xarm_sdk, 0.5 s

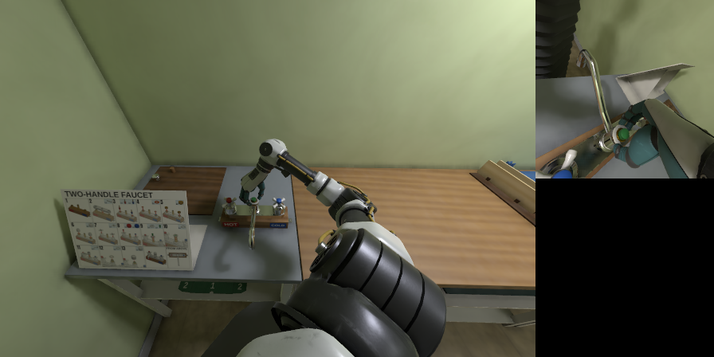R 409 -385 140, 0 0 -100, 29 96 0, 30, tips 15 24 124, 24 69 125, 6 69 125, -10 43 56, -22 42 51. Base. Head -48 42. Camera 47 -68 689, 50 -55 -67, -74 -67 0
arm.set_servo_cartesian([409.1, -385.4, 139.5, 179.9, 0.0, 163.4])
arm.set_gripper_position(269)
arm.move_thumb(15.1, 23.7, 123.9)
arm.move_index(24.1, 69.5, 125.0)
arm.move_middle(6.1, 68.9, 125.0)
arm.move_ring(-10.1, 43.4, 56.2)
arm.move_little(-21.8, 41.9, 51.2)
base.move(0.0, 0.0, 0.0)
head.move(-48.0, 42.0)

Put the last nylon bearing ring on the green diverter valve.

arm.set_servo_cartesian([409.2, -385.5, 131.9, 179.9, -0.1, 163.4])
arm.move_thumb(15.0, 22.7, 123.9)
arm.move_index(23.9, 70.4, 124.9)
arm.move_middle(6.1, 69.9, 124.9)
arm.move_ring(-10.2, 43.5, 55.8)
arm.move_little(-21.4, 41.9, 51.3)
base.move(0.1, 0.0, 0.0)
head.move(-47.8, 42.0)
